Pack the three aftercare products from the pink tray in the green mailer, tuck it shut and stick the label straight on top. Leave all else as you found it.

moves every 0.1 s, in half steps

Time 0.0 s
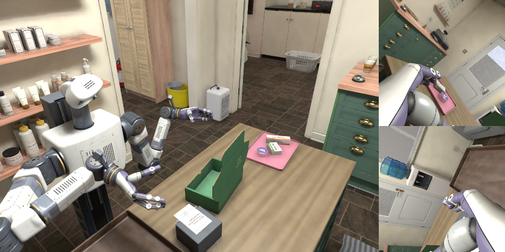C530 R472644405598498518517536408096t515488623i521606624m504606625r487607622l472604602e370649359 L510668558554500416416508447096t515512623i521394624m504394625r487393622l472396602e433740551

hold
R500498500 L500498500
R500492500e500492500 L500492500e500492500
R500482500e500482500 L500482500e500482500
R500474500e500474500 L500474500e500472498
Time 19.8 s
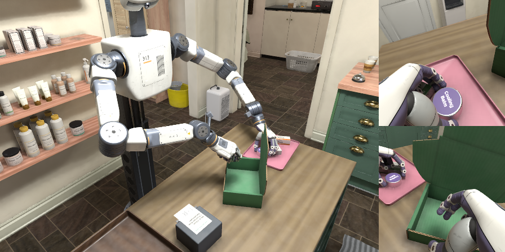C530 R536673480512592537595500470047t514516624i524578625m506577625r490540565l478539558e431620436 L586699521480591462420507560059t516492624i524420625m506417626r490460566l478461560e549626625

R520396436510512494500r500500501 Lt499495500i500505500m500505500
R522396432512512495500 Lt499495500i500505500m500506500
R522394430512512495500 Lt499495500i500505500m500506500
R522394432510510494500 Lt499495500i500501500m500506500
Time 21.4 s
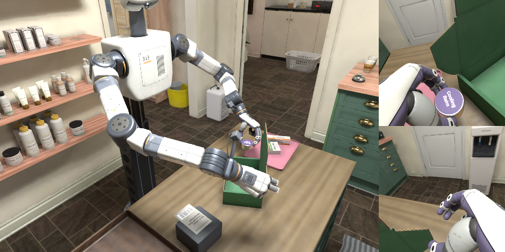C530 R557655415543571556579500438047t514516624i524578625m506577625r490540566l478539559e443615438 L562677509488591459410508543045t515488625i524426626m507430626r490460560l479461555e543634623

L436488402500472500500e473574380
L457496390500474500500t502485499r500499498l500499498e471560365
L475504383500474500500e469544357
L484506378500476500500e465528355
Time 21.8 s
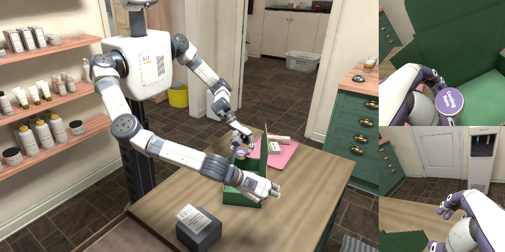C530 R558657413544571555578500437047t514516624i524578625m506577625r490540566l478539559e445615439 L552676488496590458403507524045t516488625i524426626m507430626r490460558l479460552e537647597

L487508378500476500500t501485498m499505498r499499499l500499499e462514357
L488508380502476499500e459500360
L488506380502476499500e453486359
L488506380499476498500r500499499l500499499e449474363
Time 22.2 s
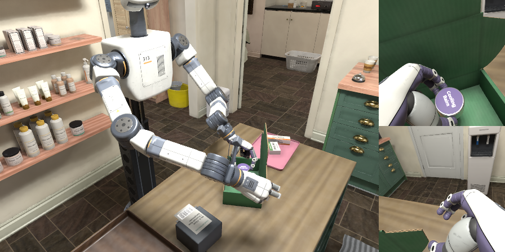C530 R558657413544571555578500437047t514516624i524578625m506577625r490540566l478539559e445615439 L550677463503591458401507508045t516488625i524425626m506430625r490459557l478459552e529648568

L492506406499482498500
L496504451500490500500
L501502489
hold
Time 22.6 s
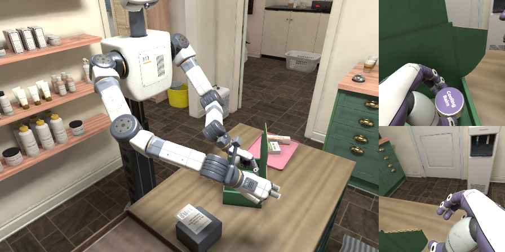C530 R558657413544571555578500437047t514516624i524578625m506577625r490540566l478539559e445615439 L549678450507591459400507499045t516488624i524425626m506430625r490458556l478458551e523644553

hold
hold
hold
R499502498
